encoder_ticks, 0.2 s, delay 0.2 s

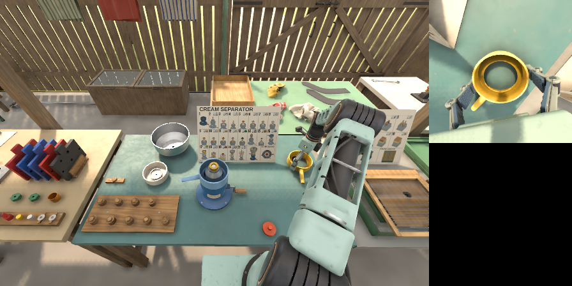R joints 34 70 7 61 -9 49 -67, 579 -320 10, 0 0 -100, 67 -74 0, 119. Torso joints 422. Base. Camera 0 135 766, 69 0 -73, 0 -100 0
2434,2848,2131,2745,1942,2606,1281,119,422,0,0,2048

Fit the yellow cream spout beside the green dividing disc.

2434,2824,2132,2760,1943,2614,1282,110,422,0,0,2048
